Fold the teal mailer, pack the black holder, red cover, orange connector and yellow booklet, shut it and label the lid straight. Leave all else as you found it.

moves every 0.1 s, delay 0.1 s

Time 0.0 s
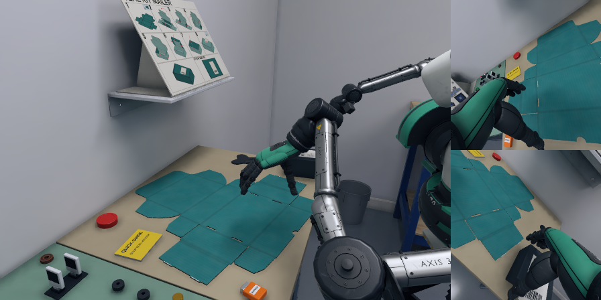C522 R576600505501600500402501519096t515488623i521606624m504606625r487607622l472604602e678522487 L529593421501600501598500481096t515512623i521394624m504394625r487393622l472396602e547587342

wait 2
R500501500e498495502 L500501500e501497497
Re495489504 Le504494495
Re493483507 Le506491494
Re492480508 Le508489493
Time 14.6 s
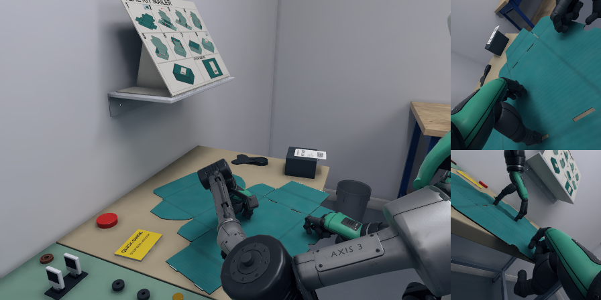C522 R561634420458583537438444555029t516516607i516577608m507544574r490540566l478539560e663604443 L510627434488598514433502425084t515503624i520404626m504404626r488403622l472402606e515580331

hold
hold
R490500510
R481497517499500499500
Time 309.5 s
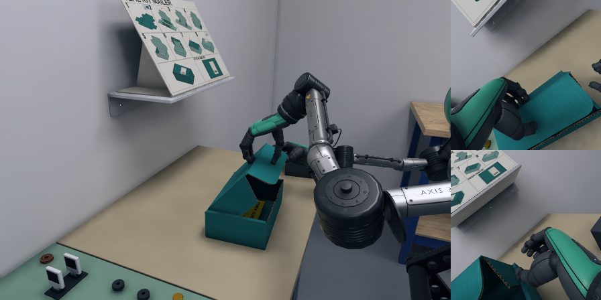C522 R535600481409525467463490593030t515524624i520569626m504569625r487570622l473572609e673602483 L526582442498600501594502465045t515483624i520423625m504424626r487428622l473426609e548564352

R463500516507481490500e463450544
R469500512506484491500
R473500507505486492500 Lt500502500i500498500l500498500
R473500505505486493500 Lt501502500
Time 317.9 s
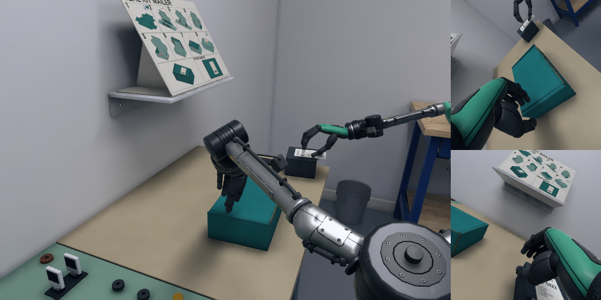C522 R580601505437577501425438525025t515527625i521567626m504567625r487568621l473570609e714561491 L506596410486599508469503405034t515477624i521429625m504428625r487428622l473426609e551565318

R563505526513506510500
R562506526512506510500
R548505520509504507500e514522444
R525504511e506505477
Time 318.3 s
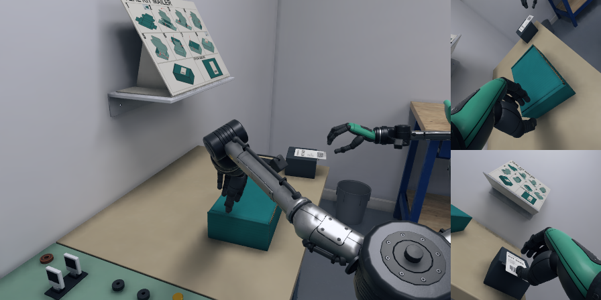C522 R601601514428567517436426519025t515527625i521567626m504567625r487568621l473570609e725574465 L506596410486599507469503405034t515477624i521429625m504428625r487428622l473426609e550565318

Re502498497
hold
R501501500500500500500
hold
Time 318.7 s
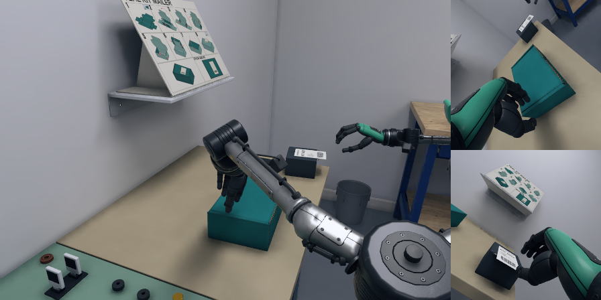C522 R607602517426564521438423517025t515527625i521567626m504567625r487568621l473570609e726576459 L506596410486599507470503405034t515477624i521429625m504428625r487428622l473426609e550565318

hold
R500500500
Re502493506
Re503489509
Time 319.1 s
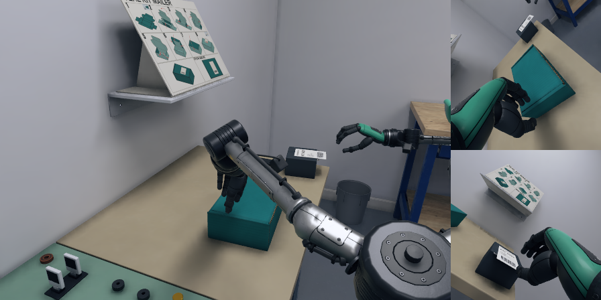C522 R607602517426564521438423517025t515527625i521567626m504567625r487568621l473570609e726576459 L506596410486599507470503405034t515477624i521429625m504428625r487428622l473426609e551565318

Re503487510
Re502489508
Re502488508
Re501488509
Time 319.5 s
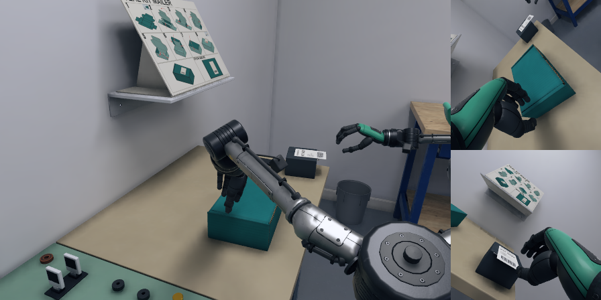C522 R607602517426564521438423517025t515527625i521567626m504567625r487568621l473570609e727571463 L506596410486599507470503405034t515477624i521429625m504428625r487428622l473426609e550565318

hold
Re501489508
Re501489508
R500500500e501486510
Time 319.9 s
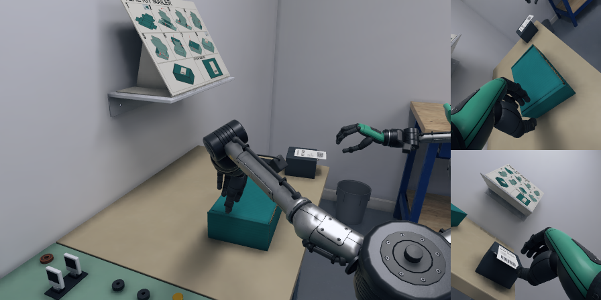C522 R607602517426564521438423517025t515527625i521567626m504567625r487568621l473570609e728567465 L506596410486599507470503405034t515477624i521429625m504428625r487428622l473426609e550565318

Re501487509
Re499487510
Re499488509
Re499486510
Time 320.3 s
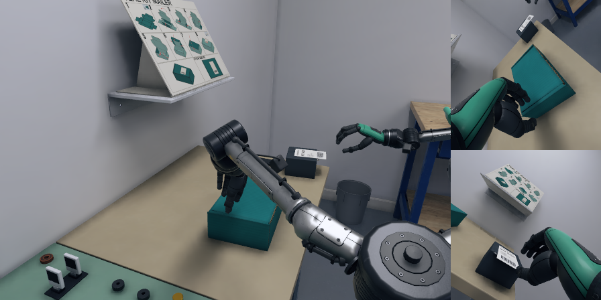C522 R607602517426564521438423517025t515527625i521567626m504567625r487568621l473570609e728562469 L506596410486599507470503405034t515477624i521429625m504428625r487428622l473426609e550565318

Re499482512
Re498481513
Re496481514 Le500500500
Re496480513
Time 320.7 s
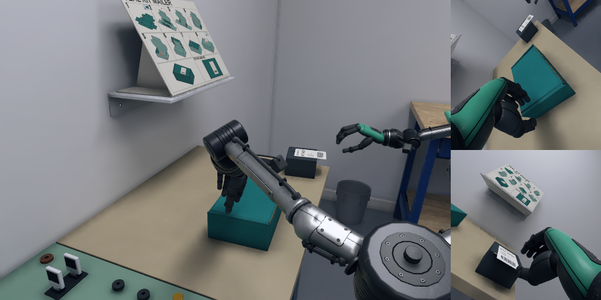C522 R607602517426564521438423517025t515527625i521567626m504567625r487568621l473570609e727555474 L506596410486599507470503405034t515477624i521429625m504428625r487428622l473426609e550565318

Re494478515
R499500500e492478516
Re491477516
Re488477517
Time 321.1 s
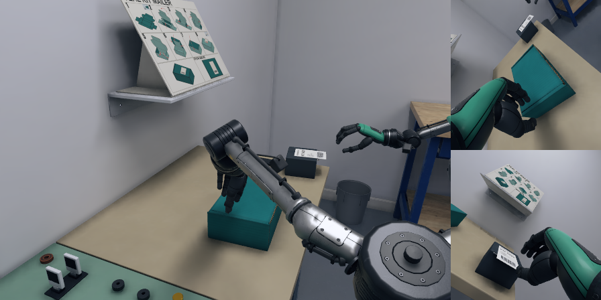C522 R607602517426564521438423517025t515527625i521567626m504567625r487568621l473570609e724544482 L506596410486599507470503405034t515477624i521429625m504428625r487428622l473426609e550565318

Re488475516
Re487477515
R500500500e486479514
Re486480513
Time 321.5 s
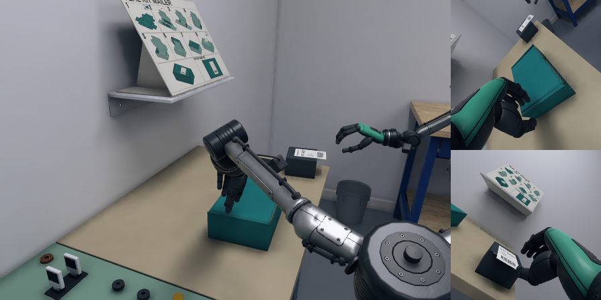C522 R607602517426564520438423517025t515527625i521567626m504567625r487568621l473570609e720537487 L506596410486599507470503405034t515477624i521429625m504428625r487428622l473426609e550565318

R499500500e485481513
R493510502502500502500e477497521
R485524504503500506500
R476527506502500508500
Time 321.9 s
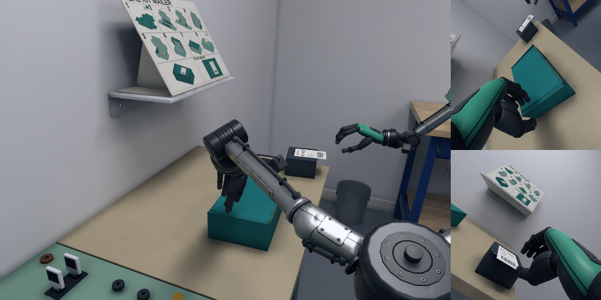C522 R607603517425563521439422517025t515527625i521567626m504567625r487568621l473570609e713531493 L506596410486599507470503405034t515477624i521429625m504428625r487428622l473426609e550565318

R470522508501500506500
R473512507501500503500
R480505505
R489500503
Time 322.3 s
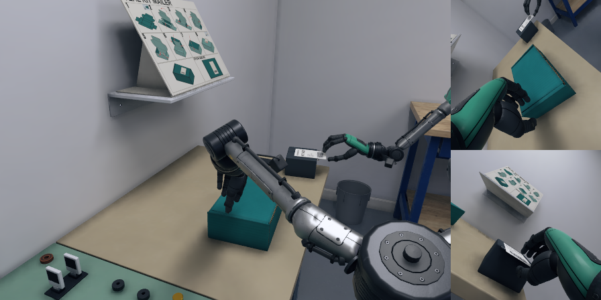C522 R596612520420556522446417515025t515527625i521567626m504567625r487568621l473570609e701542503 L506596410486599507470503405034t515477624i521429625m504428625r487428622l473426609e550565318

hold
hold
hold
Rt500505500i500495500m500496500r500496500l500496500
Rt500506500i500494500m500495500r500495500
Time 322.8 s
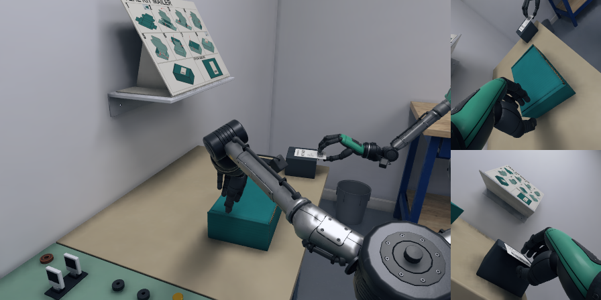C522 R593612521420556522446417515025t515527625i521567626m504567625r487568621l473570609e699543504 L506596410486599507470503405034t515477624i521429625m504428625r487428622l473426609e550565318

Rt500506500i500494500m500495500r500495500l500496500
Rt500505500i500494500m500495500r500495500l500496500
Rt500505500i500494500m500495500r500495500l500496500
Rt500505500i500494500m500495500r500495500l500496500
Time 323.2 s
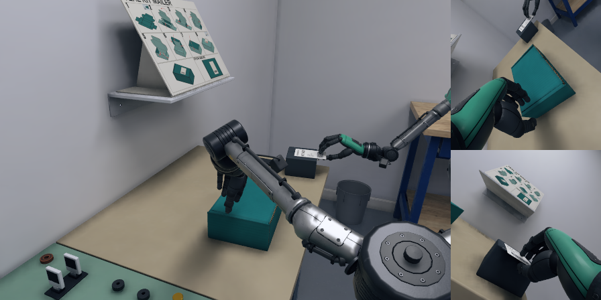C522 R593612521420556522446417515012t515533625i521560626m504561625r487562622l473565609e699543504 L506596410486599507470503405034t515477624i521429625m504428625r487428622l473426609e550565318

Rt500506500i500493500m500495500r500495500l500496500
Rt500506500m500495500r500495500l500496500
Rt500501499i500498499m500495500r500495500l500496500
Rt500506498i500494498m500499499r500492500l500494500
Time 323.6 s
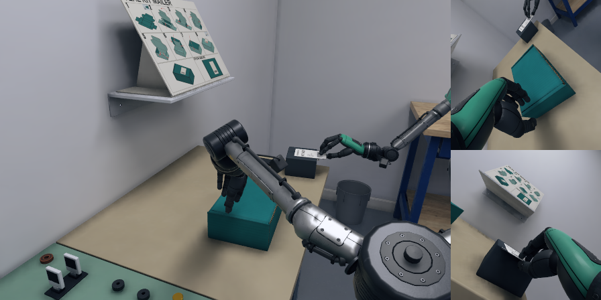C522 R593612521420556522446417515002t515538625i521555627m504555626r487555622l473560609e699543504 L506596410486599507470503405034t515477624i521429625m504428625r487428622l473426609e550565318

Rt501513495i500491497m500498498l500491500
Rt502520493i499490496m500498498
Rt502522492i499490496m500497498r501496498l500495500
Rr501495498
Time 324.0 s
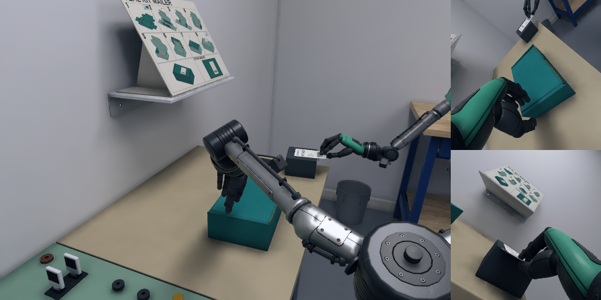C522 R593612521420555522446417514000t515539625i521552626m504553625r487550623l473551609e699543504 L506596410486599507470503405034t515477624i521429625m504428625r487428622l473426609e550565318

Rt502519493i499489496
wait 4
Rt502518493r502494497
hold
hold
R500502500
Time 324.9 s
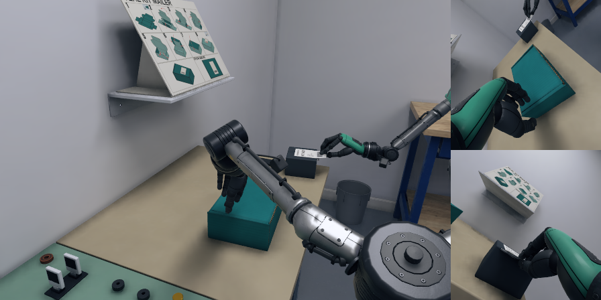C522 R593611521420555522447417514000t515540624i521552626m504553624r488550622l473549609e699543504 L506596410486599507470503405034t515477624i521429625m504428625r487428622l473426609e550565318

R499499500
R497495500
R495490501
R493486501
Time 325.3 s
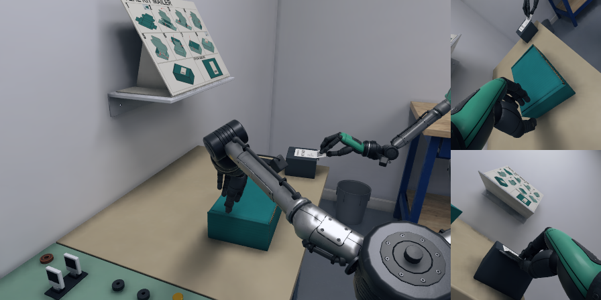C522 R592610521420556522446417515000t515540624i521551626m504552624r488550622l473549609e700542504 L506596410486599507470503405034t515477624i521429625m504428625r487428622l473426609e550565318

R492483502
R492481502
R491479502i499491496m501499500r499500500
R491477502
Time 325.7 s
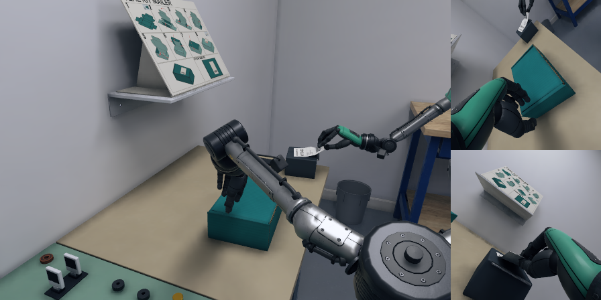C522 R589603522420556522446417515000t515541624i521550626m504554624r489545620l473549609e702540502 L506596410486599507470503405034t515477624i521429625m504428625r487428622l473426609e550565318

R491475502m500496499
R493473502
R497470500
R501472499
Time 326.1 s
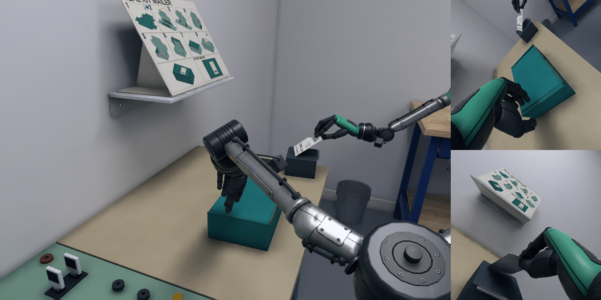C522 R586593523420556522446417515000t515541624i521550625m504554625r487546621l473549609e705538501 L506596410486599507470503405034t515477624i521429625m504428625r487428622l473426609e550565318

R502482499
hold
Ri499493497m501495497r500499500
hold
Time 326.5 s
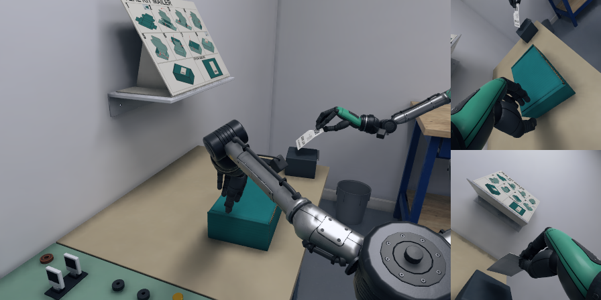C522 R586587523420556522446417515000t515541624i521550625m504554625r487546621l473549609e708536498 L506596410486599507470503405034t515477624i521429625m504428625r487428622l473426609e550565318

hold
hold
R512496486e511496490
R520492472e521491481
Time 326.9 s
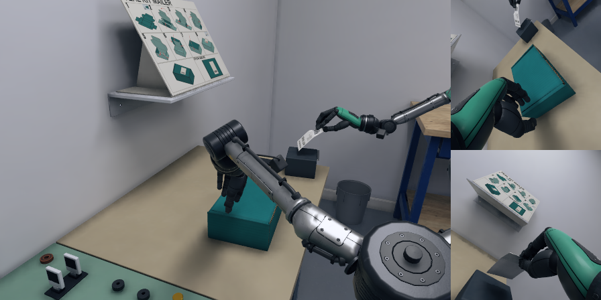C522 R588587521420556522446417515000t515541624i521550625m504554625r487546621l473549609e709535497 L506596410486599507470503405034t515477624i521429625m504428625r487428622l473426609e550565318

R505489464500500501500
R479491464
R461494464500500501500
R458496465
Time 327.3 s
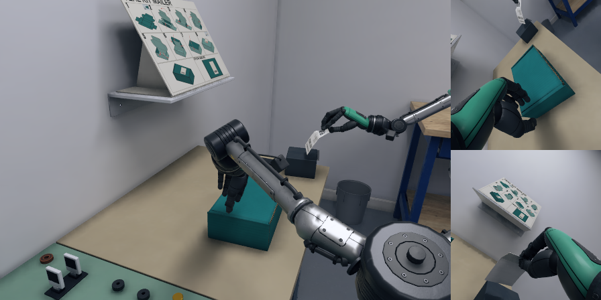C522 R585583508420555522447417515000t515541624i521550625m504554625r487545621l473549609e711535495 L506596410486599507470503405034t515477624i521429625m504428625r487428622l473426609e550565318

R459498464500500501500t504517493
R461499464
R462501462500501500500
R462501462
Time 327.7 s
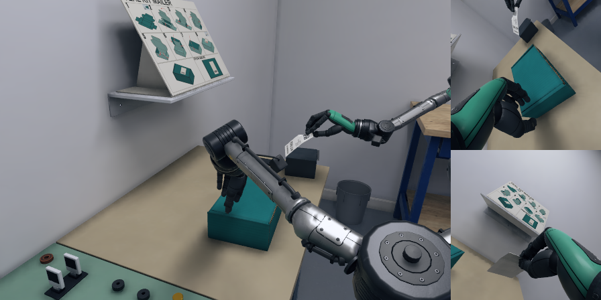C522 R569583494419554523448416515000t515541624i521550625m504554625r487545621l473549609e696543506 L506596410486599507470503405034t515477624i521429625m504428625r487428622l473426609e550565318

R462502462
R462502463500501500500
R462501463500502499500e439521505
R463500462e438518500
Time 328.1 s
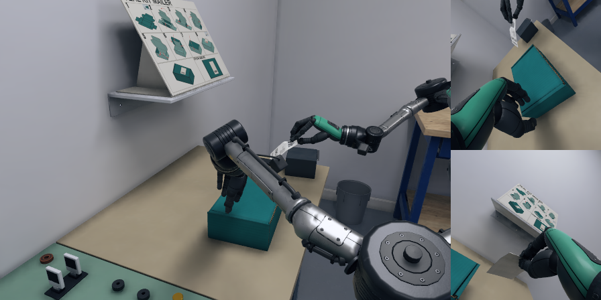C522 R553584479420555524448416516000t515541624i521550625m504554624r487545621l473549609e675553512 L506596410486599507470503405034t515477624i521429625m504428625r487428622l473426609e550565318

R463499462e439516494
R463500461500501499500e440517489
R462499462e442514484
R462499462500502500500
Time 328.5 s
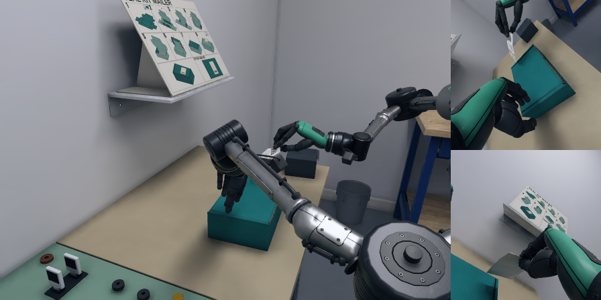C522 R538584463421556526447417517000t515541624i521550625m504554624r487545621l473549609e650560510 L506596410486599507470503405034t515477624i521429625m504428625r487428622l473426609e550565318

R462499462
R465501464500501499500
R478500477
R492500491
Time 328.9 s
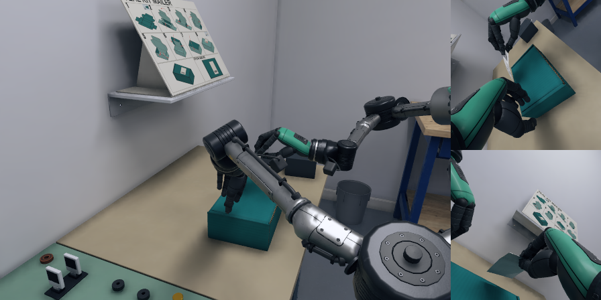C522 R523584449422556527447417518000t515541624i521550625m504554624r487545621l473549609e628566500 L506596410486599507470503405034t515477624i521429625m504428625r487428622l473426609e550565318

hold
Rt504517494i500494498m500494497
hold
hold
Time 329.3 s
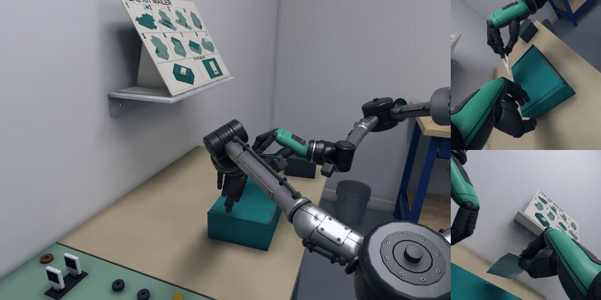C522 R523584448422556527447417518000t515541624i522551626m504554624r487545621l473549609e626567498 L506596410486599507470503405034t515477624i521429625m504428625r487428622l473426609e550565318

R501503499498503501500i499492497
R503506499496506502500
R504509499495507502500
R504509499496507501500
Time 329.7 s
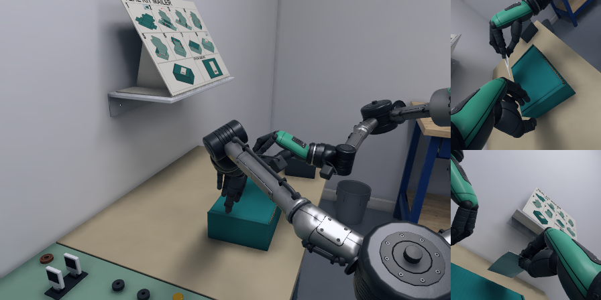C522 R523586448422556529449417524000t516542624i522551626m503554624r487545621l473549609e625568497 L506596410486599507470503405034t515477624i521429625m504428625r487428622l473426609e550565318

R504508498496507501500
R503507498496507501500e492506491
R502505499497505501500
hold
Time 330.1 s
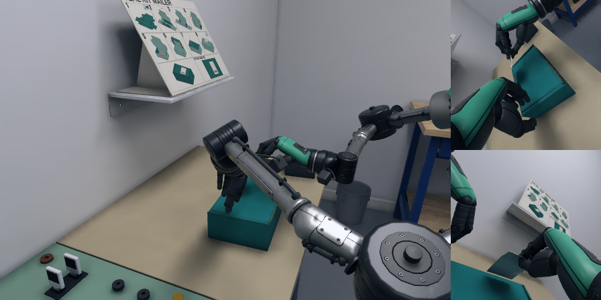C522 R525589447424556533453418533000t516542624i522551626m503554624r487545621l473549609e622572493 L506596410486599507470503405034t515477624i521429625m504428625r487428622l473426609e550565318

hold
hold
R502506500500498500500
R504512500500497500500
R506515500
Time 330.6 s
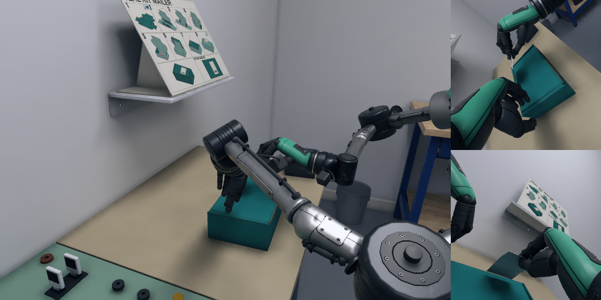C522 R525590447424556533453418533000t516542624i522551626m503554624r487545621l473549609e622573493 L506596410486599507470503405034t515477624i521429625m504428625r487428622l473426609e550565318

R506514499
R508513498
R510513496
R511513496
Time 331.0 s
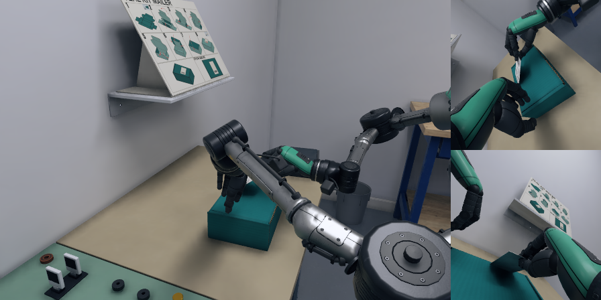C522 R528596447424556531453418532000t516542624i522551626m503553624r487545621l473549609e625575494 L506596410486599507470503405034t515477624i521429625m504428625r487428622l473426609e550565318

R510514496
R509515497
R507515498t503516494m501493496e501504499
R505510499
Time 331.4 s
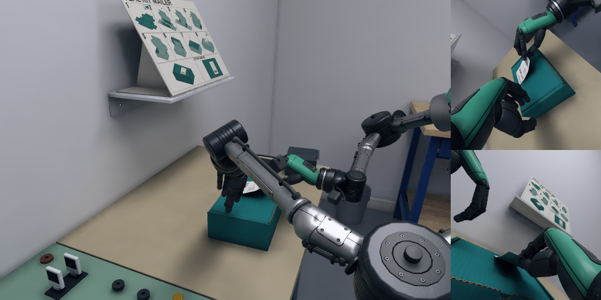C522 R532602445424556531453418532000t516542624i522551626m503553624r487545621l473549609e627578493 L506596410486599507470503405034t515477624i521429625m504428625r487428622l473426609e550565318

hold
hold
hold
hold
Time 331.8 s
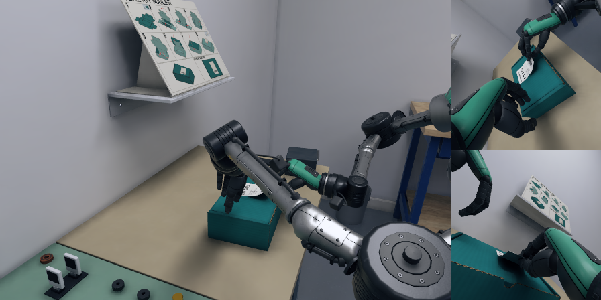C522 R533604445424556531453418532000t516541624i522551626m504553624r487545621l473549609e626578493 L506596410486599507470503405034t515477624i521429625m504428625r487428622l473426609e550565318

hold
hold
hold
L505502518
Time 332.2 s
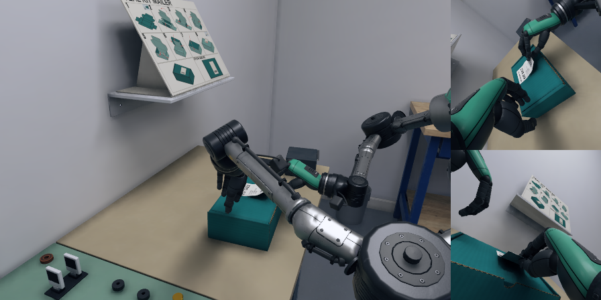C522 R533604445424557531453418532000t516541624i522551626m504553624r487545621l473549609e626578493 L506596410486599507470503405034t515477624i521429625m504428625r487428622l473426609e550565318

L509504536
R500500500 L512506547e492499533
L512505547e494499533
L512505546
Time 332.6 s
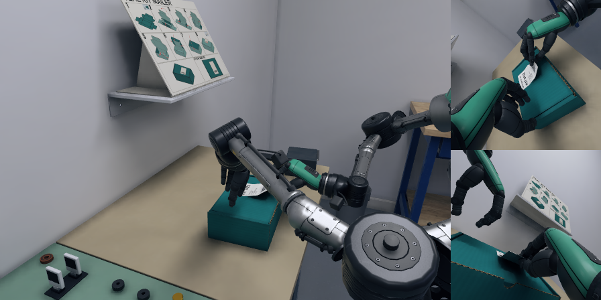C522 R533604445424557531453418532000t516541624i522551626m504553624r487545621l473549609e626578493 L509598421486599507470503405034t515477625i521429625m504428625r487428622l473426609e548566326

L512505546
L512505546
L512507545
L510514537
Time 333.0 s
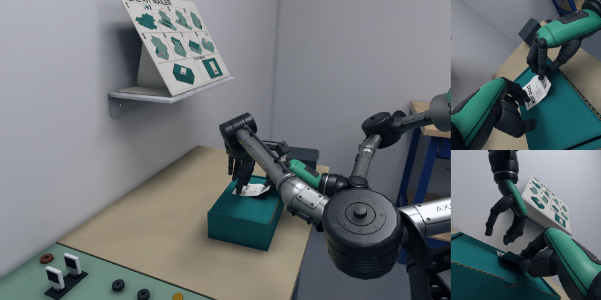C522 R533604445424557531453418532000t516541624i522551626m504553624r487545621l473549609e626578493 L514600440486599507470502405034t515477625i521429625m504428625r487428622l473426609e547566341

L507522527
L504523513
L501517504
L500510500
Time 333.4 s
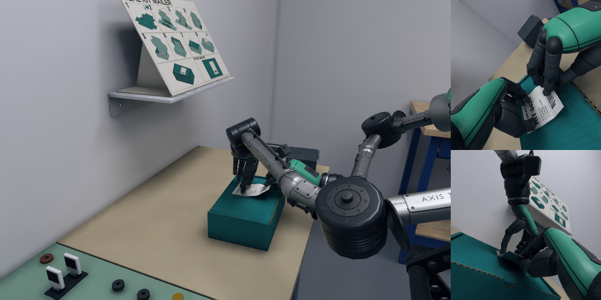C522 R533604445424557531453418532000t516541624i522551626m504553624r487545621l473549609e626578493 L517607452486599507470503405034t515478624i521429625m504428625r487428622l473426609e549568351

L500510499
hold
hold
Rt501508497i499496498m500497498 L499509499500501499500
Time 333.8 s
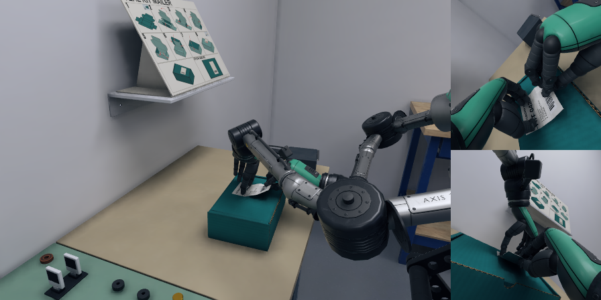C522 R533604445424556531453418532000t516541624i522551626m504553624r487545621l473549609e626578493 L517608452485599507470502405035t514478624i521429625m504428625r487428622l473426609e549568351

Rt499500500i500501500m500499500
Rt500499500m500501500r500501500l500501500 Li500499500
Rt500499500i500502501m500502500r500502500l500502500
Rt500499499i500504501m500503500r500503500l500503500 Lt501498500
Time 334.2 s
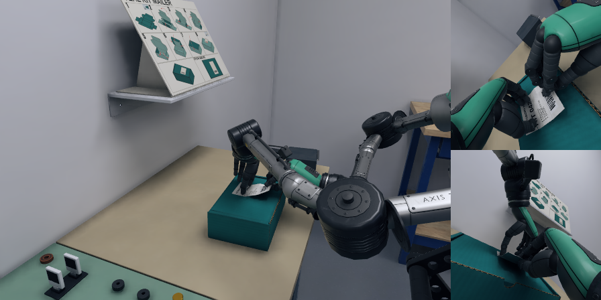C522 R533604445424556531453418532000t516539625i522550626m504553624r487546621l473549609e626578493 L517608452485599507469502405035t515478624i521429625m504428625r487428622l473426609e549568352

Rt500499499i500505501m500504500r500504500l500504500 Li500499501
Rt500492499i500514500m500509501r500513501l500513500
Rt500487499i500517500m500513501r499519502l500515500
Rt500487499i500513499m500509501r500514501
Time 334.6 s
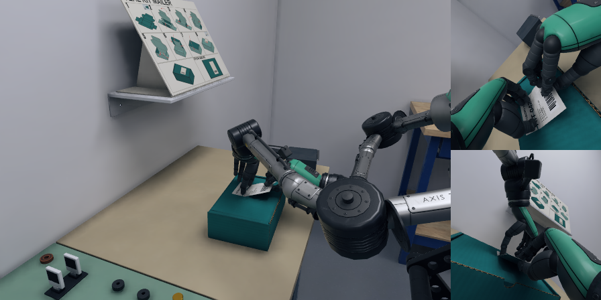C522 R533604445424556531453418532006t516535624i521555627m504559624r487552621l473555609e626578493 L517608452486599507469502405035t515479624i521429625m504428625r487428622l473426609e549568352

Rt499490499i500505499m500503500r500507500l500507500
Li501498500
Rm500499500r500501500 Lt501497500
Rt500499500 Li500497500
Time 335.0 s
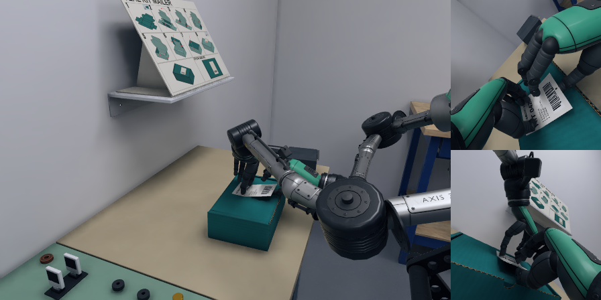C522 R533604445424556532453418532029t515523623i521566625m504567625r487566622l473568609e626578493 L517607452486599507469503405035t515479624i521430626m504428625r487428622l473426609e549568352

Lt501497500
Rt500501501
Rt500502501
R503500499t500503501
